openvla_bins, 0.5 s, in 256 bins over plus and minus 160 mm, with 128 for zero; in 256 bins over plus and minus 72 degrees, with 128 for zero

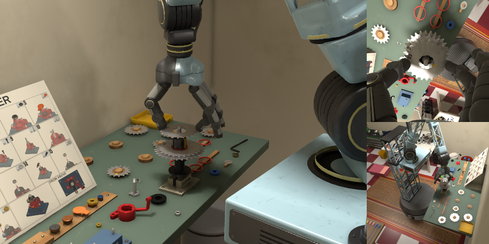R -6 3 1213, 1 91 42, 99 5 -15, 70, tips 0 -48 173, 30 95 176, 0 46 175, -30 94 176. Camera 618, 0 -93 -36

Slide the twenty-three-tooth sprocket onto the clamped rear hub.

128 139 132 128 129 128 92 128 128 128 128 128 128 128 128 128 128 128 128
